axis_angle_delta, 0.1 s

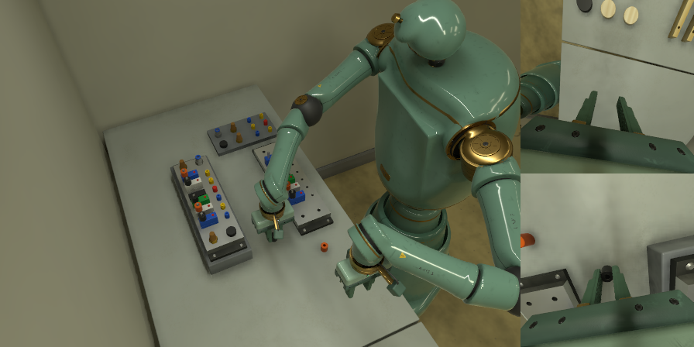R 540 79 836, 0 0 -100, 99 11 0, 19. L 424 367 982, 0 0 -100, 99 11 0, 36. Camera 722 759 1920, -15 -64 -75, -96 28 -5

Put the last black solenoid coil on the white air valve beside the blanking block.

right position: 0.1 0.0 2.8; rotation: -0.44 0.88 0.17 0.1; gripper: 0.0
left position: 0.0 0.0 0.0
